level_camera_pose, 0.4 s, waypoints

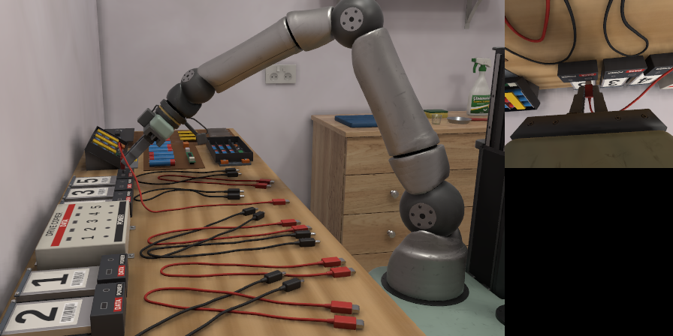R -272 269 1115, -69 71 -14, 19 0 -98, 15. Camera 335, 0 25 97, 100 0 0
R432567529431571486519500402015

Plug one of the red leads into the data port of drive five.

R432571529431571486519500402000
